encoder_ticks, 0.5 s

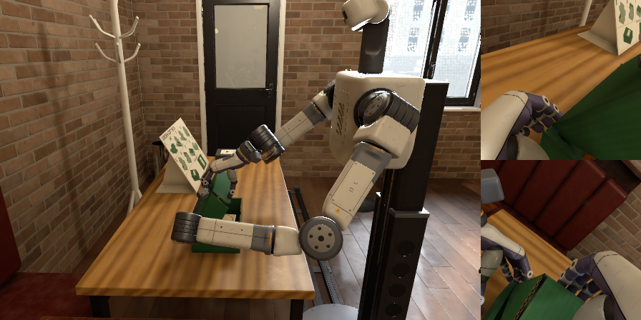R joints 49 3 -68 105 1 -102 68, 512 86 989, 20 0 -98, 98 0 20, 56, tips 15 7 124, 21 78 125, 4 78 125, -12 77 121, -27 79 109. L joints 32 24 -23 68 83 -74 -12, 565 132 866, -43 -58 -69, -84 54 6, 81, tips 15 1 124, 21 -95 125, 4 -95 125, -13 -96 122, -27 -93 108. Torso joints 759. Base. Camera 418 993 1413, 2 -94 -33, -100 -2 0
2601,2080,1272,3241,2063,883,2827,56,15,7,124,21,78,125,4,78,125,-12,77,121,-27,79,109,2408,2324,1787,2825,2993,1208,1912,81,15,1,124,21,-95,125,4,-95,125,-13,-96,122,-27,-93,108,759,0,0,2048

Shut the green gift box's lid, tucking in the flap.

2548,2113,1156,3267,1912,925,2915,33,16,21,124,21,75,125,4,76,125,-13,75,121,-28,75,109,2409,2322,1786,2819,2993,1208,1909,81,15,1,124,21,-95,125,4,-95,125,-13,-96,122,-28,-96,106,760,0,0,2048
